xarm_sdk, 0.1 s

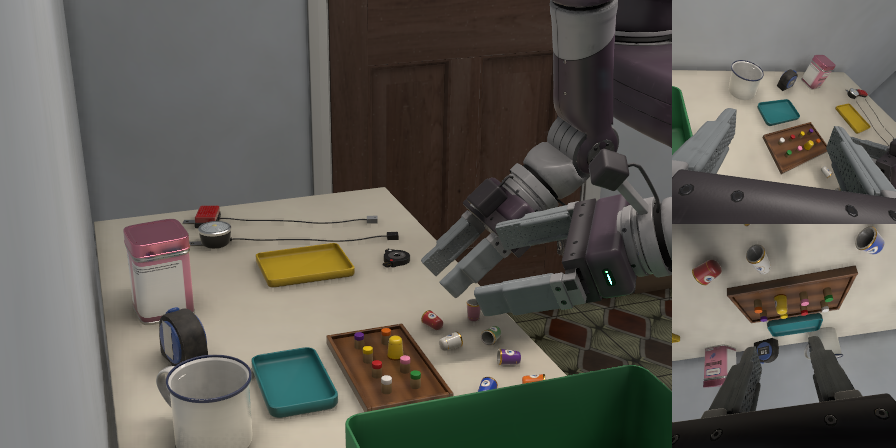R 392 -22 912, 76 -1 -65, -1 100 -2, 50. L 416 177 1013, 72 -60 -36, -56 -80 22, 94. Camera 779 911 1394, -24 -89 -38, -96 27 -2
right.set_servo_cartesian([392.0, -22.2, 911.8, -178.2, 49.4, -178.0])
right.set_gripper_position(452)
left.set_servo_cartesian([415.9, 177.1, 1013.0, 148.5, -65.3, -6.1])
left.set_gripper_position(850)

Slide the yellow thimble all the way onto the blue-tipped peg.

finish()
